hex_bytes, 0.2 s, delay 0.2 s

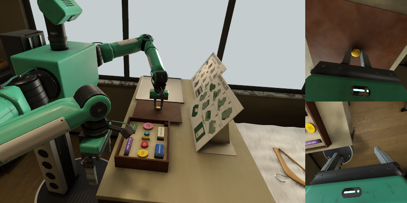R -133 436 387, 0 100 0, -10 0 -100, 110. L 62 611 1000, 0 100 0, -100 0 8, 27. Base. Camera 1469, 2 49 87, 100 -4 0

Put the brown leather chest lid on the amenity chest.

80080080080080080000A8A081068F7FF80498FFFF800800800
